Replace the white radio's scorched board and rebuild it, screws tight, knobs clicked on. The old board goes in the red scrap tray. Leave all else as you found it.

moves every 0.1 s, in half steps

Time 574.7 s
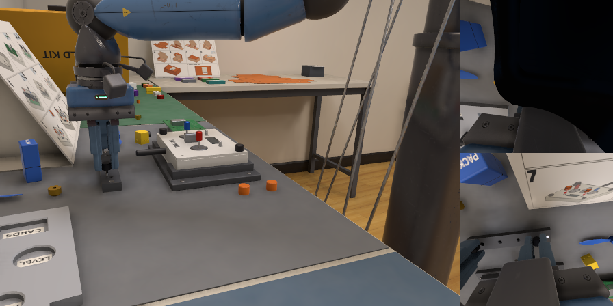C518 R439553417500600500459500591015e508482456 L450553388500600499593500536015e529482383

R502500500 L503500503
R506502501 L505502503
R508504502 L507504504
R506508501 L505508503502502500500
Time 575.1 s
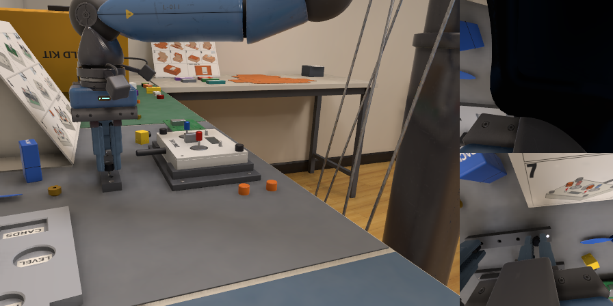C518 R440554417499600500459500591015e509482456 L451554389500600500593500536015e530483383

R502510500 L502510500
R500510500 L500510500
R500510500 L500510500
R500510502 L500510500
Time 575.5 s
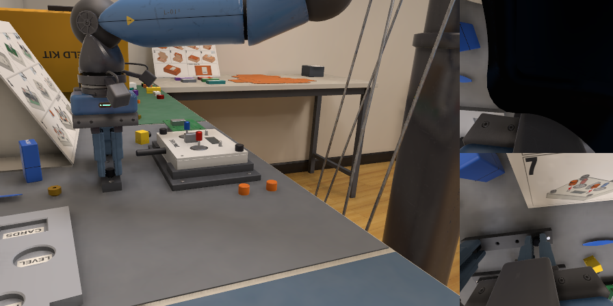C518 R440556417500600500459500591015e509482456 L451557389500600500594500535015e530483383

R501508502 L502508500
R500504500
hold
L500502500
hold
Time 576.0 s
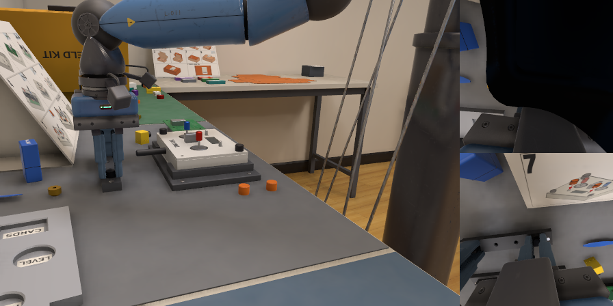C518 R440557417499600500459500591015e508482456 L451557389500600500594500535015e530482383

R500500500500500498511 L500502500500500500510
hold
hold
hold
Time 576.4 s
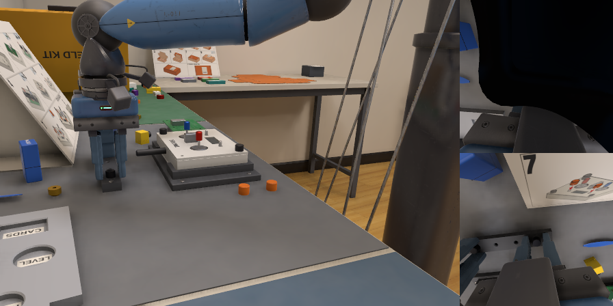C518 R440557417500600500459500591026e508482456 L451557389500600500594500535025e530482383

hold
hold
L500492500
L500478500
L506466501500504500500
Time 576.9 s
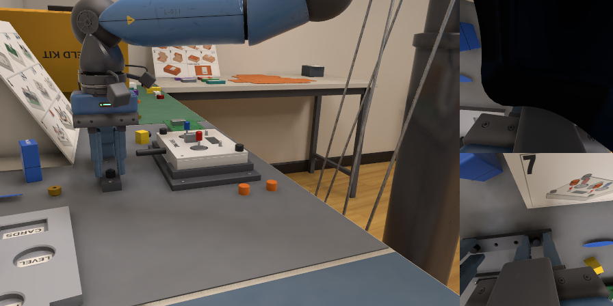C518 R440557417500600500459500591026e508482456 L451555389500600500594500535025e530483383

L517458504500516500500
L534456511500536500500
L559464519500562498500
R502492500 L577472523500582498500
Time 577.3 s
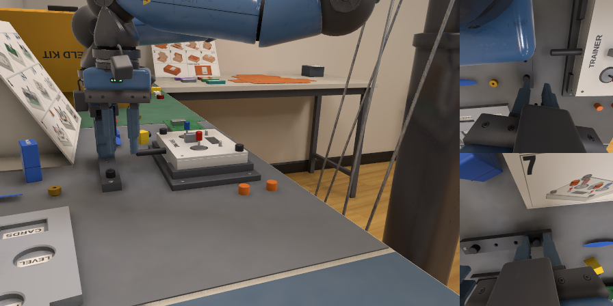C518 R440557417500600500459500591026e508482456 L459546392500600500600500508025e539488384

R502476500 L587476524500592500500
R506464501500506500500 L591476525500596500500
R511462505500518502500 L591476525498598500500
R516470508500540500500 L590478527500598500500
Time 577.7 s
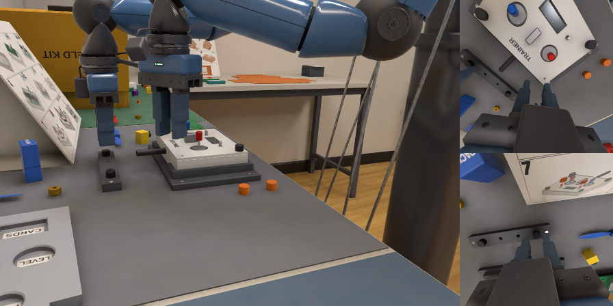C518 R441550418500600500465500594026e511484457 L478541397499600500580500440025e556496384

R521480514500572500500 L590478527500596498500
R525488517500594500500 L586480526500594498500
R529492518500602500500 L579486524500592498500
R532492518500604500500 L567498519500578498500
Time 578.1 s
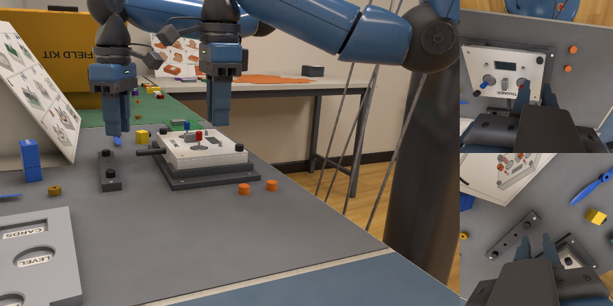C518 R447547421500600500529500596026e517488461 L497536403500600500520500402025e572500383

R534494519500606500500 L548518514500552500500
R532494518500606500500 L531530510500528500500
R532496518500604498500 L516534504500512498500
R532496518500604500500 L506530501
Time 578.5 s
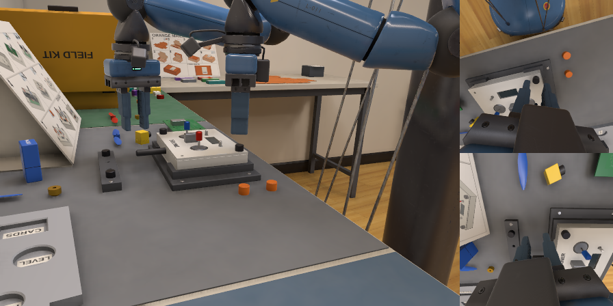C518 R453545425500600500584500554026e524492465 L505541405500600500494500400025e579500381

R532494518500604500500 L500514500
R532494518500606500500
R534494519500606500500
R532494518500598500500
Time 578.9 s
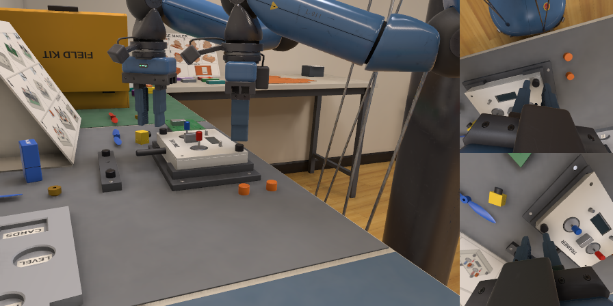C518 R462544429500600500594500466026e531496469 L505544405501600500493500400025e579500381

R525494515500584500500
R518496511500562500500
R509500506500530498500
hold
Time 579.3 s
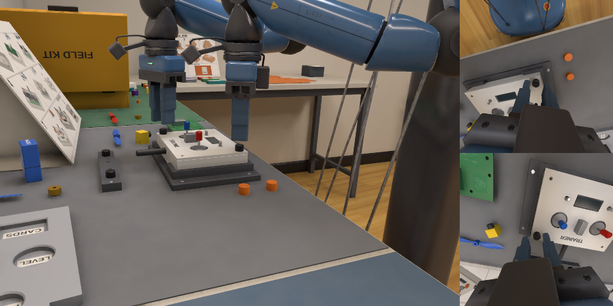C518 R466544432500600500569500428026e535497471 L505544405501600500493500400025e579500381

R500498500500500500500
R500498498
hold
R500500500
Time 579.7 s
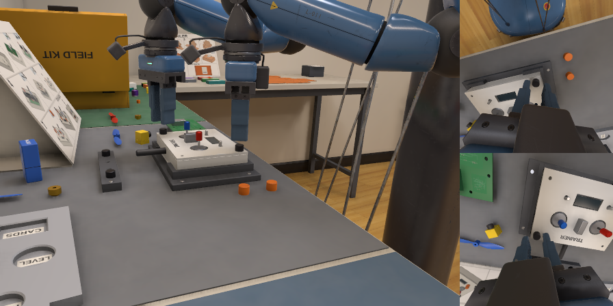C518 R466543432500600500569500427026e535497471 L505544405501600500493500400025e579500381

hold
R500508500 L500508500
R500518498 L501518502
R500522498 L501522502500502502500
